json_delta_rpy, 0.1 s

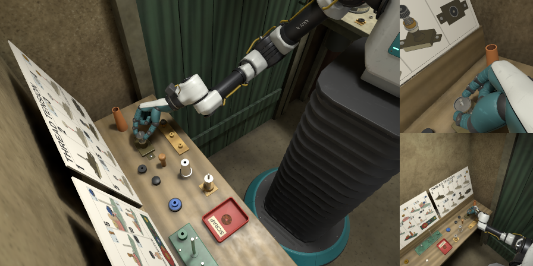R 504 -487 77, 74 20 -64, 26 -96 1, 13, tips 15 27 125, 15 66 126, 7 44 64, -10 42 58, -22 41 52. Base. Camera 727 17 774, -41 -43 -80, -71 71 -1

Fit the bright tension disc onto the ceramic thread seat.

{"arm": {"position": {"x": -0.3, "y": 0.7, "z": -6.6}, "grip": 0.00}}
